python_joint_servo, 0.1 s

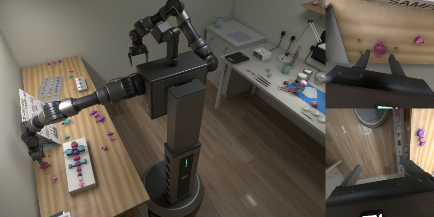R joints 141 -11 -129 99 -33 43 -156, 456 34 417, 0 0 -100, 0 100 0, 110. L joints 46 84 -97 51 -44 26 146, 216 818 65, 0 0 -100, -98 20 0, 54. Torso joints 827. Base. Camera -897 548 1299, 65 -34 -68, -46 -89 0
right.servo_j([2.459, -0.189, -2.253, 1.720, -0.572, 0.745, -2.723])
right.gripper.move(0.110)
left.servo_j([0.797, 1.467, -1.699, 0.885, -0.764, 0.454, 2.556])
left.gripper.move(0.054)
torso.move(0.827)
base.move(0.000, 0.000, 0.000)

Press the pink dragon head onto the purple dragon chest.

right.servo_j([2.459, -0.190, -2.253, 1.718, -0.572, 0.746, -2.723])
left.servo_j([0.798, 1.467, -1.698, 0.886, -0.765, 0.451, 2.556])
